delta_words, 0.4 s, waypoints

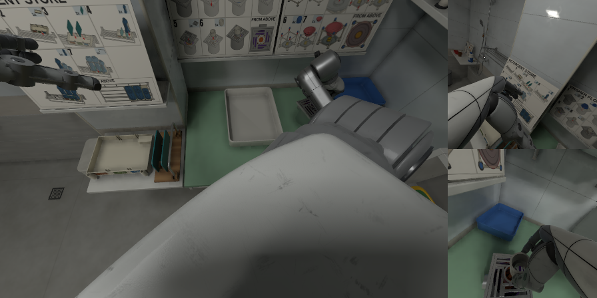R 462 588 602, -2 97 23, 100 3 -2, 27, tips 13 19 134, 17 76 135, 7 49 68, -11 47 60. L -223 145 206, 38 59 72, 88 0 -47, 104, tips 9 10 133, 25 -112 135, 7 -113 135, -11 -113 131. Base. Camera 779, 0 88 47, 100 0 0

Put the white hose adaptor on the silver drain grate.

R right 2 away 2 tipaway 0 close 15t501515498i502485497m500500500r500500500 L right 0 tipaway 0 B500500500
